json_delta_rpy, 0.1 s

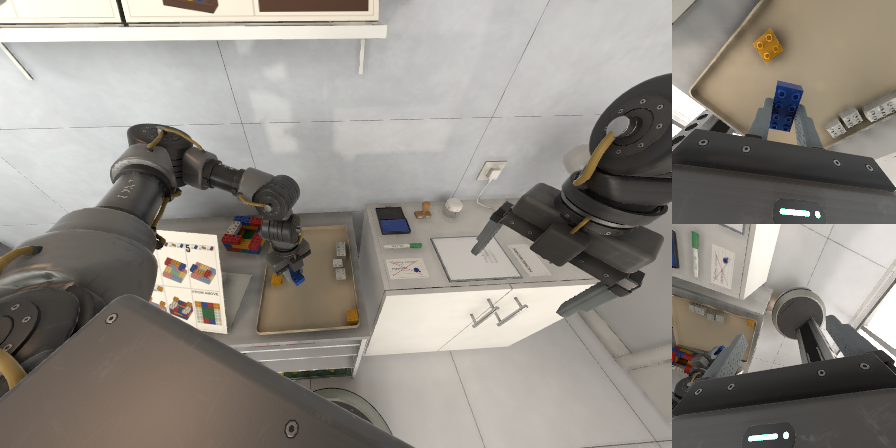R 381 -146 404, 0 0 -100, -51 -86 0, 110. L 401 286 91, 0 0 -100, 90 -43 1, 30. Base. Camera 124 30 687, 63 27 -73, 39 -92 0

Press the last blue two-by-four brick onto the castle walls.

{"left": {"position": {"x": 8.4, "y": 21.8, "z": 4.7}, "rotation": {"roll": 0.0, "pitch": -0.3, "yaw": 3.8}, "grip": 0.18}}
